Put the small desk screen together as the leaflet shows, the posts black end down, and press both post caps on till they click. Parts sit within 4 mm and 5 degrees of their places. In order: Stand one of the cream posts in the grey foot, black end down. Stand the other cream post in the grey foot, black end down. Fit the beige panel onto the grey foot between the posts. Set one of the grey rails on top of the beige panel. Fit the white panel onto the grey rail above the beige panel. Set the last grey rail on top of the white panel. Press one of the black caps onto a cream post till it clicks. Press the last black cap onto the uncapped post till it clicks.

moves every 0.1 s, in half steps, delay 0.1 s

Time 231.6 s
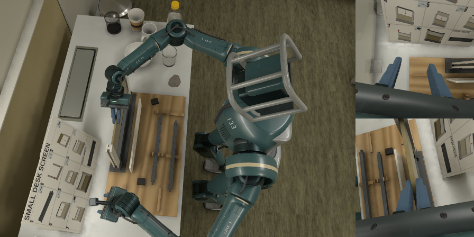C565 R447811382496584445400500508007e507759459 L442805298450585514527500596050e531773250

R502564500
R502552500
R500534498
R500520498
R500508498
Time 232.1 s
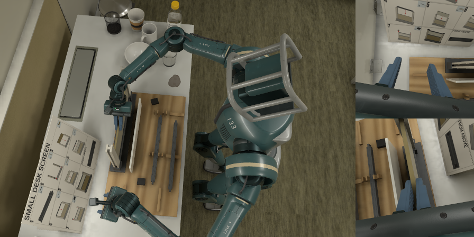C565 R447827382496584445400500508007e506767459 L442805299450585514527500596050e531773250

hold
hold
R500500500
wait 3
R500500498500500500521
hold
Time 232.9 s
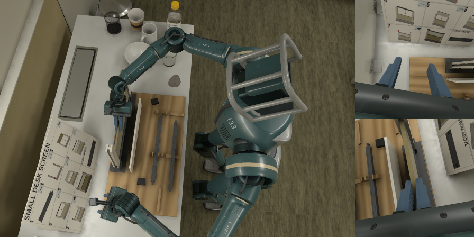C565 R447828382496583445400500508007e507768459 L442805298450585514527500596050e531773250

hold
hold
hold
R502480502
R506456500502500500514
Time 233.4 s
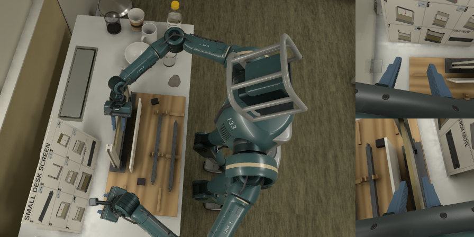C565 R447828382496584445400500508028e506768458 L442805298450585514527500596050e531773250

R522448500
R544456501
R574476500
R602500496502500500500
R614530491
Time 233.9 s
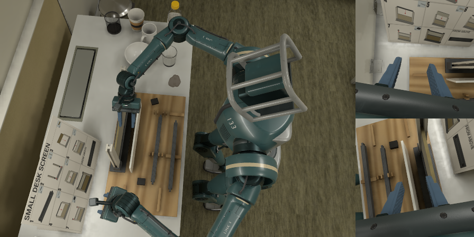C565 R460818382496584446400500508042e510760466 L442805298450585514527500596050e531773250

R611554485502500500500e518492529
R598578492e509502513
R576592502502500498500e505522510
R552600498502500498500e494538494
R531600488502498500500
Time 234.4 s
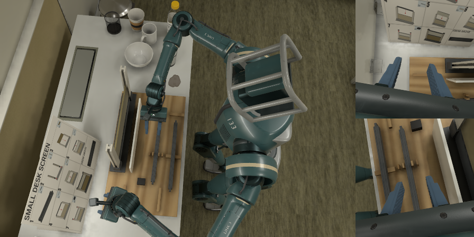C565 R486837380496585448400500509042e514760474 L442805298450585514527500596050e531773250

R514582477
R504558476
R499532484
hold
hold
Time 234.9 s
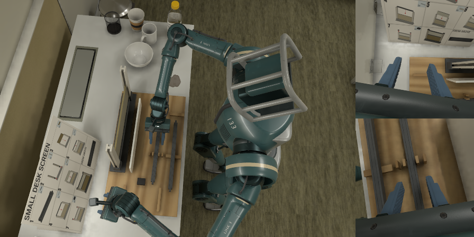C565 R489853376496585448400500508042e510770467 L442805298450585514527500596050e531773250

hold
hold
R501514490500502498500
R501530482
R500534480
R499528482
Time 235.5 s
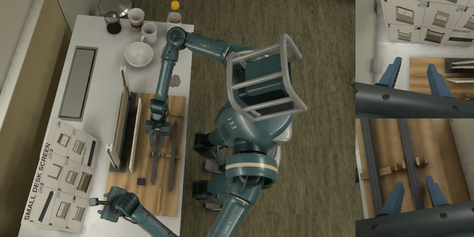C565 R489857373497585448400501509042e510773464 L442805298450585514527500596050e531773250

R499518490
hold
R500500500
R500500500500500500460
R500500500500500500460
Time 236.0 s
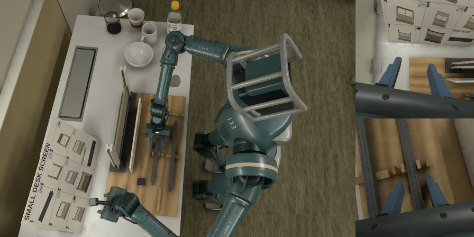C565 R489860371497585448400501509042e509775462 L442805298450585514527500596050e531773250

R500500500500500500460
hold
hold
hold
hold
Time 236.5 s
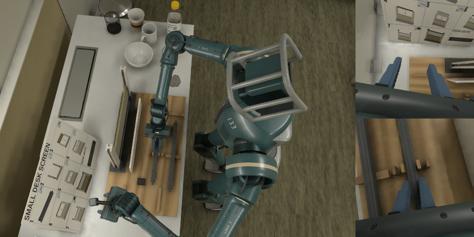C565 R489860371497585448400501509017e509775462 L442805298450585514527500596050e531773250

hold
R500476500
R496448502e499462508
R489420509
R481400515
R470392522
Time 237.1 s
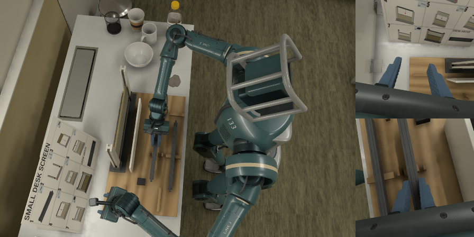C565 R488847373496585448400501509017e509768464 L442805298450585514527500596050e531773250

R460390525
R452392526
R448394526
R446396524
R444396522
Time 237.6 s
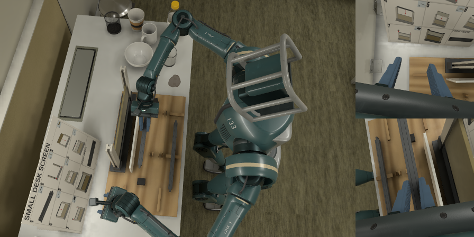C565 R475817380497585448400501508017e513756471 L442805298450585514527500596050e531773250

R440398523e499462488
R438400525500500498500
R438404531
R439412537
R445432536
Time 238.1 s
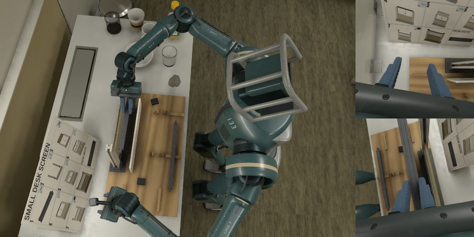C565 R458790387497585448400502508017e513747468 L442805298450585514527500596050e531773250

R452456532
R464488523
R475516516
R488536507
R496540502
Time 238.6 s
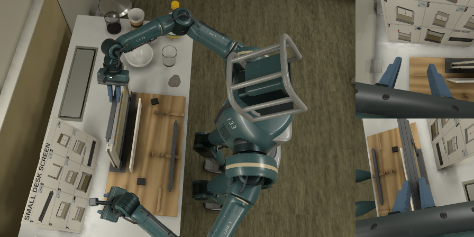C565 R448784394497585448400501508017e511746464 L442805298450585514527500596050e531773250

R500526500
hold
hold
hold
R502502498500498500500
R502504496500498502500
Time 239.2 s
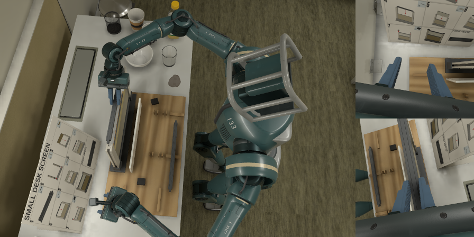C565 R448789394497586448400501508017e511749465 L442805298450585514527500596050e531773250

R502508494
R502508494502498502500
R502508496
R500508498500500500500
R500510500
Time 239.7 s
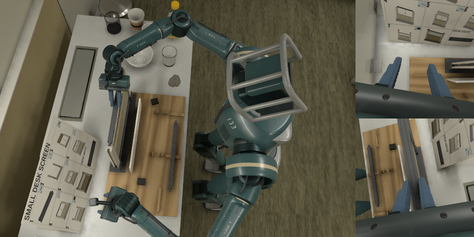C565 R448791393497586449400500506017e510749464 L442805298450585514527500596050e531773250

R500510502
R500510500
R500508500
R500508500
R500508500
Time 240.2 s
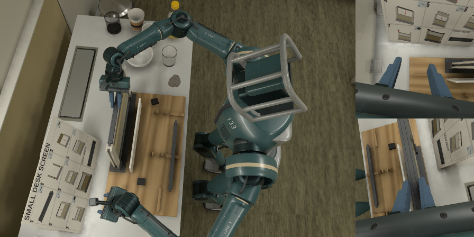C565 R448794393497586449400500507017e510751465 L442805298450585514527500596050e531773250

hold
hold
hold
R500518500
R500540500e500514504
R500558502e500522506
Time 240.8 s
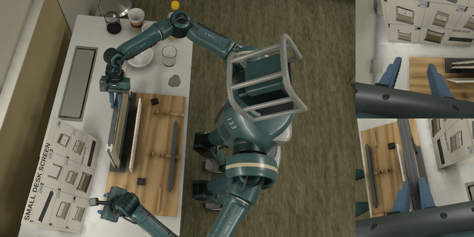C565 R448796393497586449400500507017e510752465 L442805298450585514527500596050e531773250

R500566500e500530506
R500572500e498532502
R500570500e500530502
R500560500
R500546500
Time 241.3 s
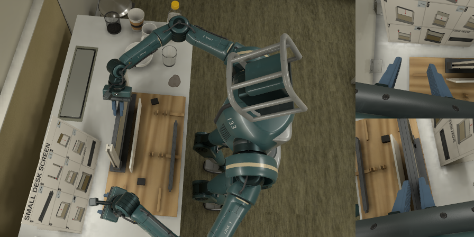C565 R448816393497586449400500507017e509761465 L442805298450585514527500596050e531773250

R500530500
R500518500
R500508500
hold
hold
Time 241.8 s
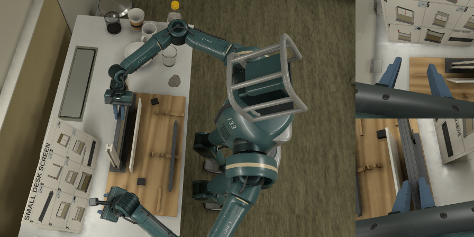C565 R448822393496586448400500507017e509764465 L442805298449585514527500596050e531773250

R500502500500500500521
hold
hold
hold
hold
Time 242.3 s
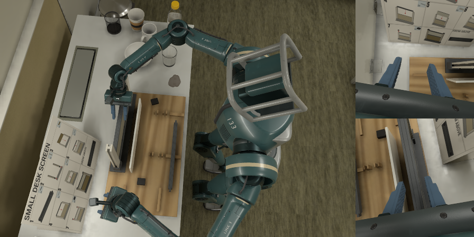C565 R448822393496586448400500507038e509764465 L442805298450585514527500596050e531773250

hold
R500486502
R502460502
R510448505
R523456510500500502500
R541478517500500504500
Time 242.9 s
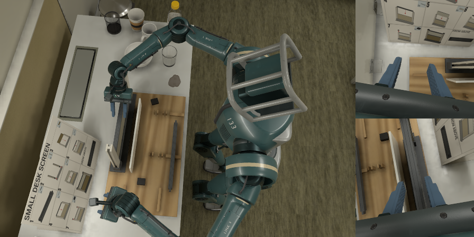C565 R449815393496586448400500507038e510760467 L442805298450585514527500596050e531773250

R562508525498500506500
R570536523499500512500
R563556513499500518500e542504553
R546570496498500520500
R521578482497500518500
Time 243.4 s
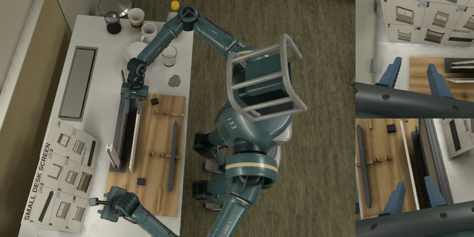C565 R465819398487584448401490507038e520759481 L442805299450585514527500596050e531773250

R504574476499500512500
R494558472500500506500
R492536479
R495516490
hold
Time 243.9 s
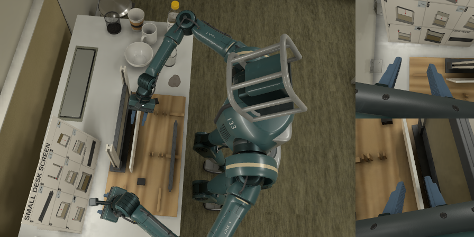C565 R467836392479582447402480508038e518765479 L442805298450585514527500596050e531773250

hold
hold
R497514488
R494530476500498498500
R492540473
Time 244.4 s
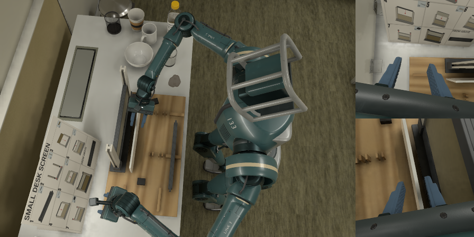C565 R466839390479582447402480508038e517766478 L442805299449585514527500596050e531773250

R490540473
R492538477
R494532478500500500462
R507518487
R520506494
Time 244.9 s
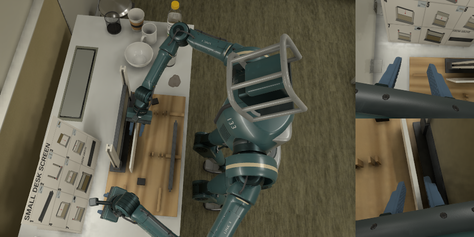C565 R464849384481582447402481507031e513773470 L442805298450585514527500596050e531773250

R514498499
hold
R500500500
hold
hold
hold
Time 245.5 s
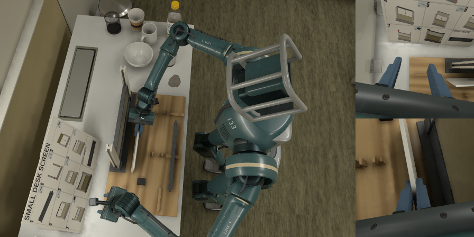C565 R467849383480582447402481507007e513773471 L442805298450585514527500596050e531773250

R505478514e505480512
R508450527
R508414529498500498500
R508388525498500496500
R501376516500500494500
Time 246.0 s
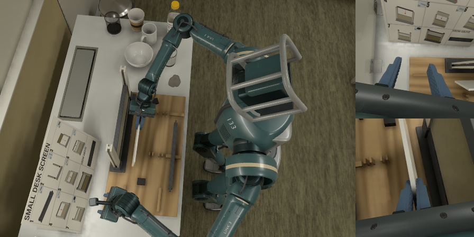C565 R468835389481582446402482507007e516766476 L442805298450585514527500596050e531773250

R497370508499500492500
R490368501499500492500e506444500
R482368497499500492500e499444488
R473370494499500492500e492452479
R467374492497500492500e488454469
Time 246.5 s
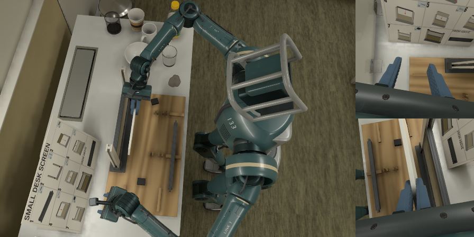C565 R465797390488584447401490507007e519749477 L442805298450585514527500596050e531773250

R458378497497500492500
R452386504499500492500
R451410510499500492500
R451438514499502492500
R459478513498502494500
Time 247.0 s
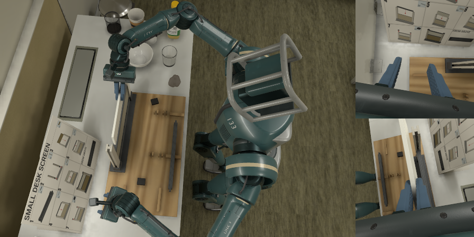C565 R452770392495584446400499507007e513740465 L442805298450585514527500596050e531773250

R473512508
R486536505
R494542502
R498528502
R500508500
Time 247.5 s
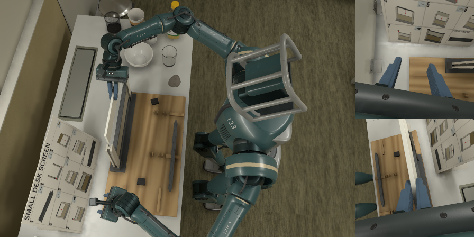C565 R448777393496584445400500507007e512744464 L442805298450585514527500596050e531773250

hold
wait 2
R502502498502500498500
R502506494
R500508494
R500508496
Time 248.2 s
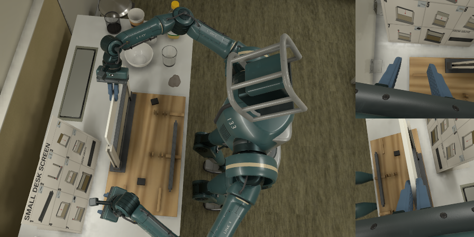C565 R448778392496584446400500507007e511744463 L442805298450585514527500596050e531773250

R500508498
R500508500
R500508502
R500508502
R502508500
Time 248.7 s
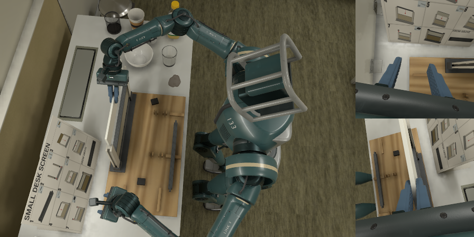C565 R448780392496584446400500507007e511746463 L442805298450585514527500596050e531773250

R502508500
R500508500
R500506500
hold
hold
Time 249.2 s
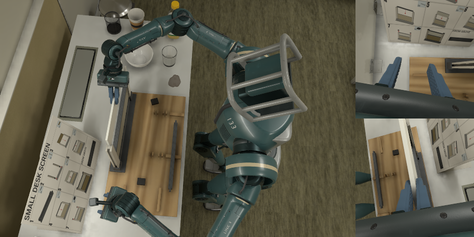C565 R448783392496584446400500507007e511747464 L442805298450585514527500596050e531773250

R500502500
R500522500
R500546500500498502500
R498566500e498520506
R500576500e498524506
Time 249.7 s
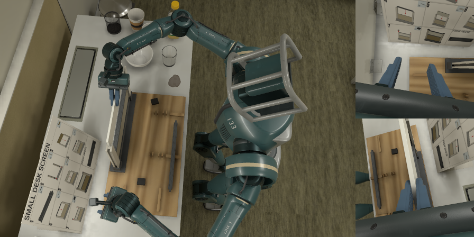C565 R448790391496584446400500506007e511750465 L442805298450585514527500596050e531773250

R500570500e496530504
R500562502e496528502
R498542502e498522502
R500522500
hold
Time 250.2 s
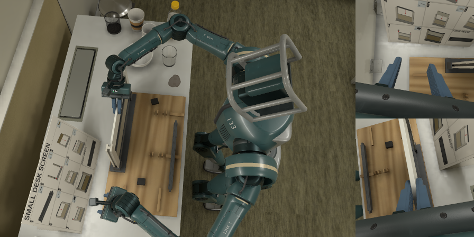C565 R448806392496584446400500507007e510756466 L442805298450585514527500596050e531773250

R500502500
hold
R500502500
R500500500
hold
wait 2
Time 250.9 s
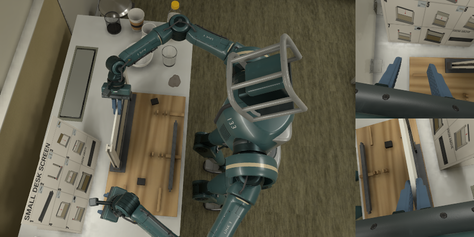C565 R448807391496584446400500507007e510757466 L442805298450585514527500596050e531773250

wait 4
R500498500500500500520
R500500500
hold
hold
hold
R500486500
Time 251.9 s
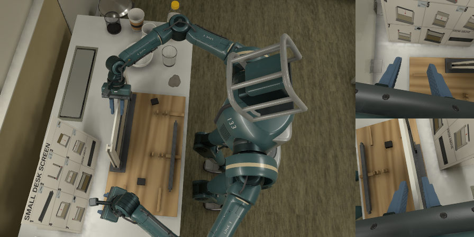C565 R448807391496584446400500507027e510757466 L442805298450585514527500596050e531773250

R502462500502500500514
R508442499
R518434495500500500500
R531450492
R547480486
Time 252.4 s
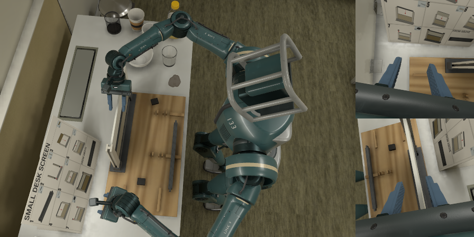C565 R450796391496584447400499507041e511751466 L442805298450585514527500596050e531773250

R565514481
R582540474502500500500
R594558469e518498527
R598566466
R598570464
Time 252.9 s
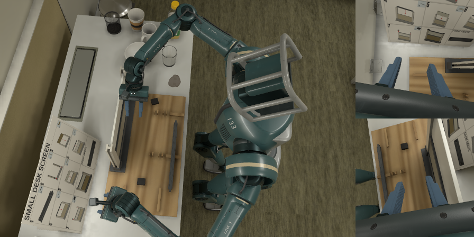C565 R469801385496585447400499507041e516750474 L442805298450585514527500596050e531773250

R595574463502500500500
R589576459
R585580455502500500500
R577588454502500498500
R567592453502500498500e463528441
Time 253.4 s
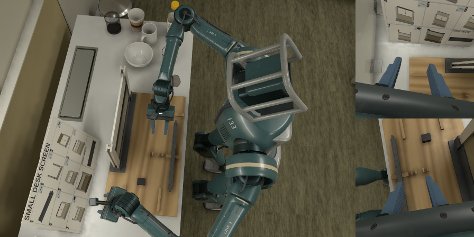C565 R497824373496586449400500507041e512754469 L442805298450585514527500596050e531773250

R554594450502500500500e463546435
R538594447e465568436
R519580454e476566446 Le502494500
R506558467
R501532482
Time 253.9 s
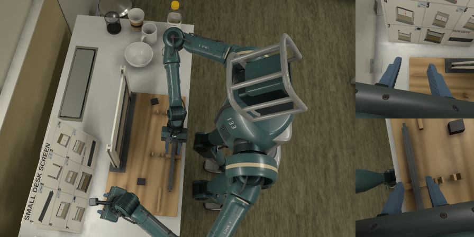C565 R508846361497586450400501507041e505766455 L442805298449585514527500596050e531773250

R500512494
hold
hold
R498502500
R500514494
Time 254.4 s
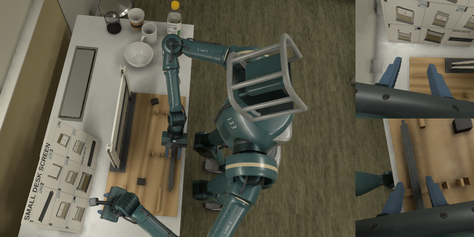C565 R508850358497586450400500507041e505770453 L442805298450585514527500596050e531773250

R501528486502500498500
R501532482
R499528484
R499518492
hold
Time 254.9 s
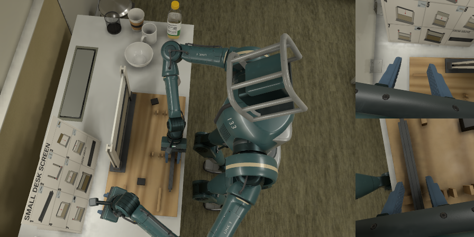C565 R508858355498587450400501507041e504776448 L442805298450585514527500596050e531773250

hold
R500500500500500500460
R500500500500500500460
R500500500500500500461
hold
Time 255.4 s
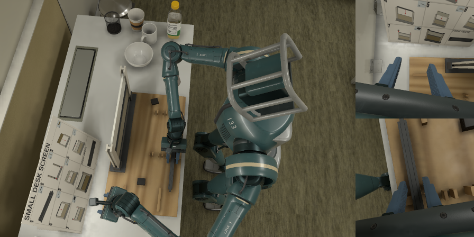C565 R508858355498587450400501507021e504776448 L442805298450585514527500596050e531773250

hold
hold
hold
hold
R498474500
R494442502e497456508
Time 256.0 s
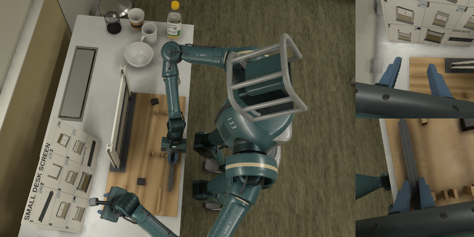C565 R508857355498587450400501507017e504776448 L442805298450585514527500596050e531773250

R479414512e498424520
R464398523e506414532 Le498508502
R446396532500500498500 Le500494500
R433398537
R427402538
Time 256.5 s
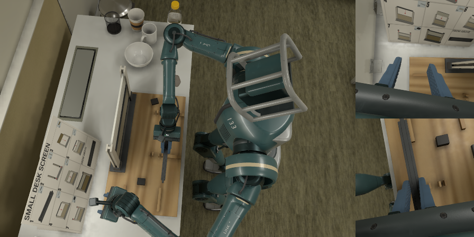C565 R496829362498587450400501507017e507755458 L442805298450585514527500596050e531773250

R425402536
R422404532500500498500
R420406530
R418408532
R419410536
